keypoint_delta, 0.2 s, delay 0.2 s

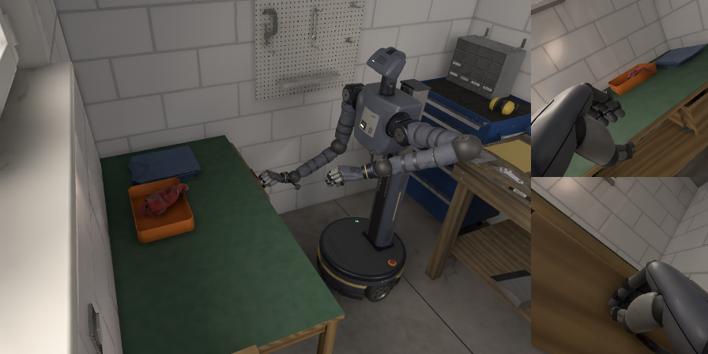R -21 1249 1684, -82 44 -35, -41 -90 -18, 0, tips 14 39 123, 21 48 124, 4 49 124, -12 51 122, -27 53 109. L 302 964 1332, -51 84 21, 86 50 8, 39, tips 15 -20 124, 21 -73 125, 4 -74 125, -12 -74 122, -27 -76 109. Base. Camera 1333, 0 58 82, 100 -1 0

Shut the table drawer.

R474503489498499502498499502t501503499i501502500m500500500r500500500l500500500 L499500500503503500495499499t500501500i500500500m500500500l500500500 B500500500
